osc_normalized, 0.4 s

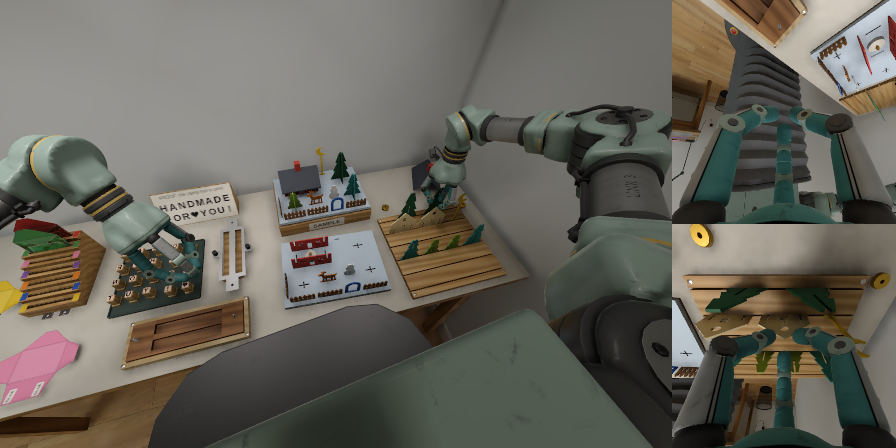R 486 -503 106, -10 1 -99, -58 -81 5, 24, tips 0 -19 146, 17 10 147, -17 10 147. L 398 157 244, -43 -36 -83, 86 -44 -25, 14, tips 0 15 147, 13 -7 146, -13 -7 147. Base. Head -20 52. Camera 97 -27 671, 58 -21 -79, -34 -94 0

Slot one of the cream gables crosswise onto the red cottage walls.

[-0.013, 0.000, -0.141, 0.000, 0.000, 0.000, 0.90, 0.000, 0.025, 0.000, -0.031, -0.020, 0.001, 0.027, -0.021, 0.001, 0.000, 0.000, 0.000, 0.000, 0.000, 0.000, 0.80, 0.000, 0.000, 0.000, 0.000, 0.000, 0.000, 0.000, 0.000, 0.000, 0.000, 0.000, 0.000, 0.000, 0.000]
